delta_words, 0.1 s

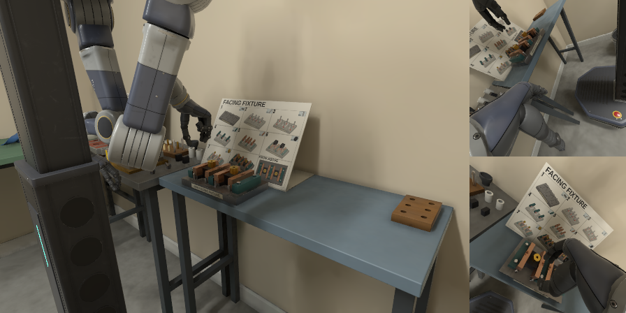R -132 212 884, 0 100 0, 70 0 72, 41, tips 15 19 124, 24 75 125, 6 74 126, -10 41 66, -21 39 60. L -480 366 887, 0 100 0, -100 0 -1, 96, tips 15 12 123, 21 -106 124, 4 -106 125, -13 -107 122, -28 -104 102. Base. Camera 1203, -1 30 96, 100 4 0

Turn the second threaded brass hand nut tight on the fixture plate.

R down 3 tipaway 0 close 1t500500500i500500500m500500500l501500500 L right 0
